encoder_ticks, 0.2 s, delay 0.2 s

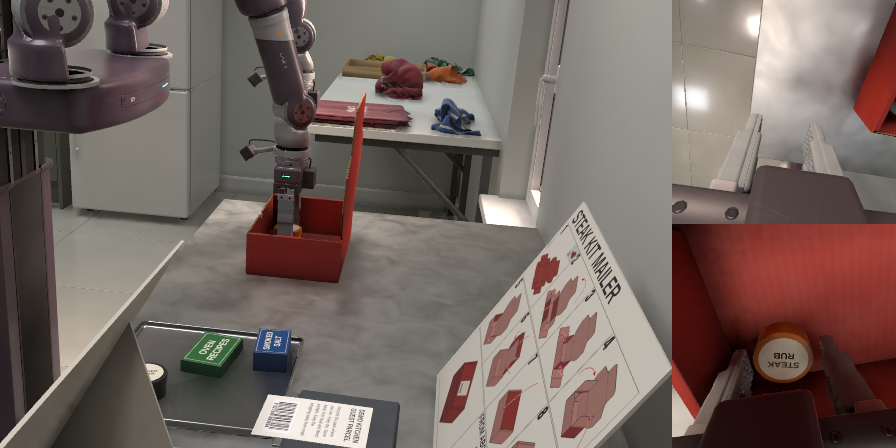R joints -35 54 29 77 0 20 36, 400 51 37, 0 0 -100, -1 -100 0, 63. L joints 8 16 46 100 -1 18 -7, 377 238 151, 0 1 -100, 0 -100 -1, 40. Torso joints 802. Base. Camera 611 -1359 526, -8 94 -32, 99 11 6
1647,2661,2378,2927,2046,2273,2458,63,2143,2230,2572,3183,2034,2254,1964,40,802,0,0,2048

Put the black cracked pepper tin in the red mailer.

1708,2466,2391,3077,2047,2305,2396,63,2143,2231,2571,3182,2034,2255,1966,40,802,0,0,2048
